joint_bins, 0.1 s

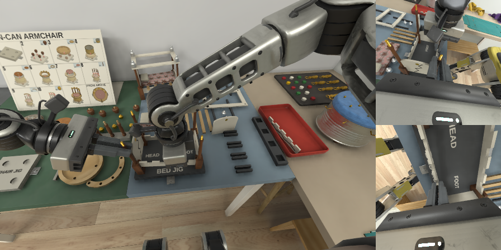R joints 105 9 -116 111 -84 68 9, 323 -9 57, 0 -9 -100, 100 -1 1, 4. L joints 83 76 -103 126 -39 38 -78, 324 117 138, 0 -89 -46, -100 1 0, 8. Torso joints 374. Base. Head -6 49. Camera 117 -9 445, 66 -7 -75, -11 -99 0

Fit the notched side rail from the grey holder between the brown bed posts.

127 128 127 128 127 128 128 0 128 128 128 128 128 128 128 0 128 128 128 128 128 128
